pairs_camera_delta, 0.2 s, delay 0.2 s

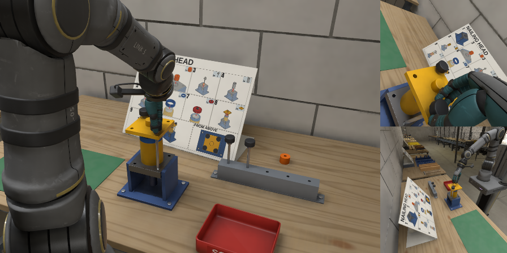R -80 -1 814, 0 89 46, 0 -46 89, 20, tips 12 24 105, 21 56 105, 5 57 105. Base. Camera 605, 0 -88 -47

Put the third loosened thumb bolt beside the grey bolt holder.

position x=+0 y=-1 z=+0 rotation rx=+0.6 ry=-40.1 rz=-21.0 grip=-14 thumb thumb_x=+1 thumb_y=+19 thumb_z=-6 index index_x=-2 index_y=-10 index_z=-3 middle middle_x=+0 middle_y=-9 middle_z=-3 | base forward=+0 left=+0 turn_left=+0.0
